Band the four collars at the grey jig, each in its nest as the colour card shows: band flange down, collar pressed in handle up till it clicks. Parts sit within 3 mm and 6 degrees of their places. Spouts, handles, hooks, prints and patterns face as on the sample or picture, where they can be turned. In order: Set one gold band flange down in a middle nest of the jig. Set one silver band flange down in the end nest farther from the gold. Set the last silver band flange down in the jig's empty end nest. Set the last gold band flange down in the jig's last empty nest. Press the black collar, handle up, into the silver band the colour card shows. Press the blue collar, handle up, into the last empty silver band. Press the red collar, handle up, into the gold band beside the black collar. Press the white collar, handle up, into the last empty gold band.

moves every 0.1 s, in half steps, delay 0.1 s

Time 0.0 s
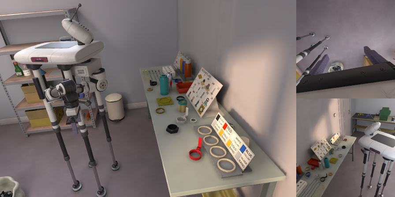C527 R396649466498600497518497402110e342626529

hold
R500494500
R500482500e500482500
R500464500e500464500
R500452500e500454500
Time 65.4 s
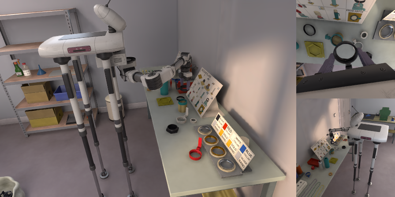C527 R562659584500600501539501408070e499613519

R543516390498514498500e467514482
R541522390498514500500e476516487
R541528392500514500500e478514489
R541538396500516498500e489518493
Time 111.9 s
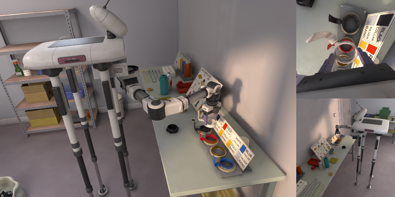C527 R586682498500600501578500563070e503627465

R519542393500424498500
R516554401498428498500
R511568424498446500500
R506576449500464500500e496532502
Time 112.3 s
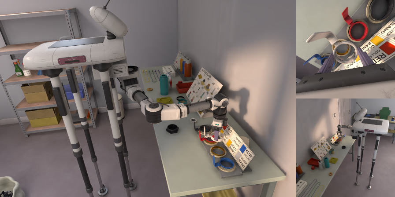C527 R589693477499600500538500593070e500632464

R505564473500482498500e498524502
R501546490
R500524498
hold
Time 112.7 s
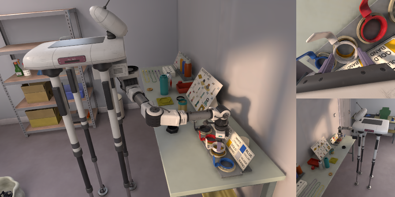C527 R590704474500600500530500595070e500637464

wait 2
R500500500
R498504502500506500500
R498508502
R500510500500504500500
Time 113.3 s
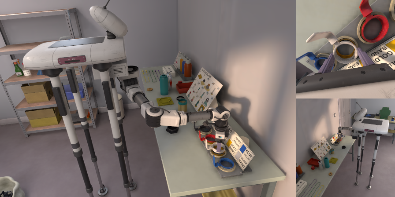C527 R590704474500600500533500594070e500637464

R500510500
R500510500
R500510500
R500512500
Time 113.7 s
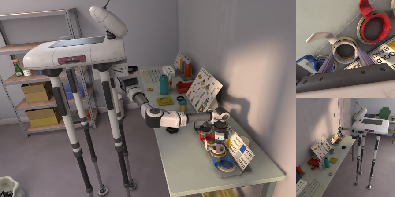C527 R590707474500600500534500594070e500639465

R500512500
R500512500
R500512500
R500512500
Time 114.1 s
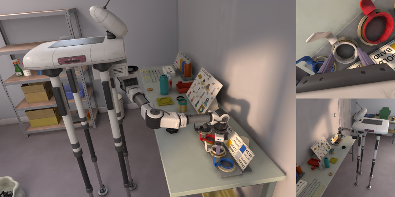C527 R590709474500600500534500594070e500640465

R500514500
R500520500
R500524500
R500528500
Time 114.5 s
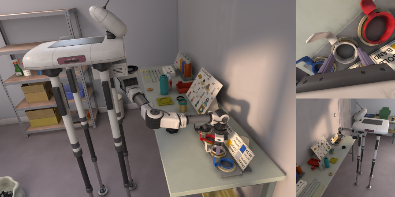C527 R590709474501600500534500594070e500640465

R500534500
R500536500
R500538500500500502500
R500544500
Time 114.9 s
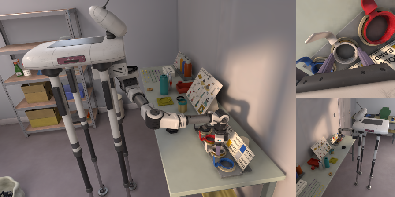C527 R590710474501600500534500594071e500641465

R500548500
R502506500
hold
hold
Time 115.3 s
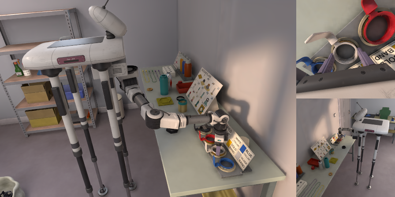C527 R590710474500600500534500594071e500641465

hold
hold
hold
R500502500
hold
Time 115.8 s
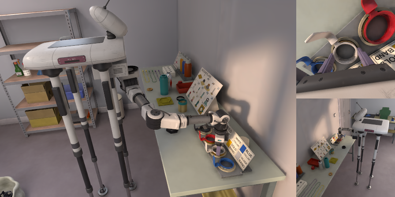C527 R590710474500600500534500594070e500641465

hold
hold
R500500500
hold
hold
hold
R500500500500500500512
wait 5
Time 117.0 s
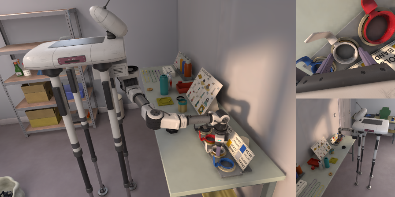C527 R590710474500600500534500594082e500641465

hold
R500490500
R498476502
R500452500493500489500
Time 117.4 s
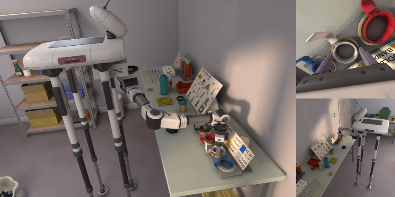C527 R590707474500600500534500594082e500640465

R505426495484500472500
R509412493477500459500
R511408493474500453500e434466474
R508424497480500466500e456468483
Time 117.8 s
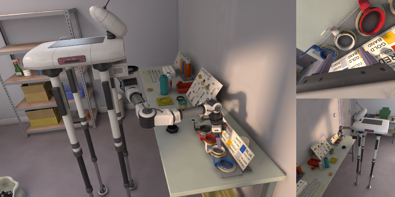C527 R592689473527595484534505594082e488633459

R504446499492500485500e479478493
R502472500
R500492498500500500500
R500500500
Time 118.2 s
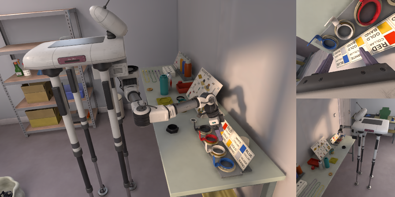C527 R592682472534592481535507594082e485630458

hold
hold
hold
hold
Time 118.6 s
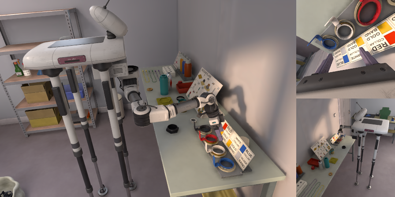C527 R592682473534592481535507593082e485630458

hold
hold
hold
hold
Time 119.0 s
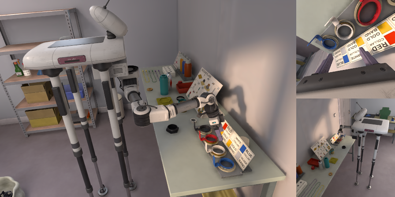C527 R592682473534592481535507594082e485630458

done
